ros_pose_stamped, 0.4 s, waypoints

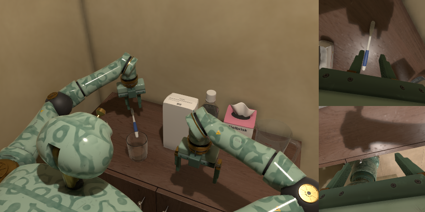R 436 -207 121, 0 0 -100, 0 -100 0, 110. L 696 156 88, 6 -3 -100, 56 -82 6, 38. Camera -111 -337 835, 71 33 -63, 41 -91 -2
right_pose: {position: {x: 0.4360, y: -0.2070, z: 0.1215}, orientation: {x: 1.000, y: 0.001, z: 0.002, w: 0.001}}
right_gripper: {position: 0.1100}
left_pose: {position: {x: 0.6959, y: 0.1557, z: 0.0883}, orientation: {x: 0.955, y: 0.296, z: 0.025, w: 0.024}}
left_gripper: {position: 0.0379}

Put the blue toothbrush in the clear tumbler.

right_pose: {position: {x: 0.4359, y: -0.2070, z: 0.1218}, orientation: {x: 1.000, y: 0.001, z: 0.002, w: 0.001}}
left_pose: {position: {x: 0.6938, y: 0.1616, z: 0.0095}, orientation: {x: 0.954, y: 0.300, z: 0.003, w: -0.005}}
